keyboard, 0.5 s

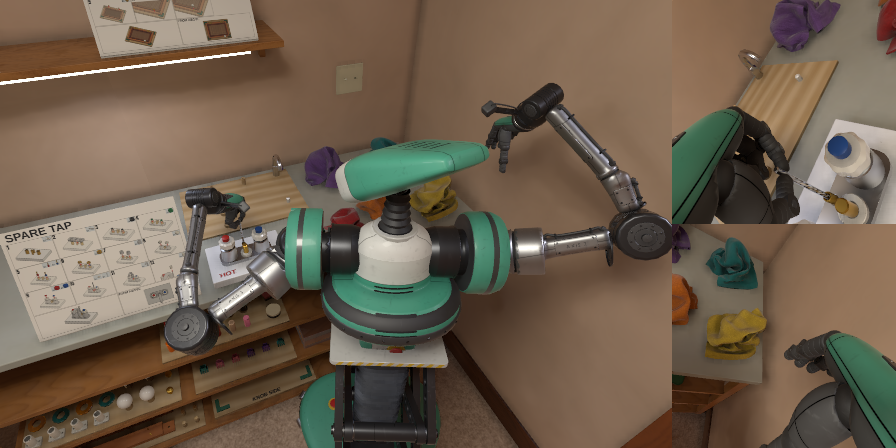R 423 534 889, 0 100 0, 3 0 100, 96, tips 15 -12 123, 21 106 124, 4 106 125, -13 107 122, -28 104 102. L -294 776 898, 1 99 10, -24 10 -96, 0, tips 17 -37 106, 19 -54 108, 6 -43 69, -9 -41 61, -21 -40 55. Base. Camera 920, 0 66 75, 100 0 0

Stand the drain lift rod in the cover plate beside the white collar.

L> f23 s2
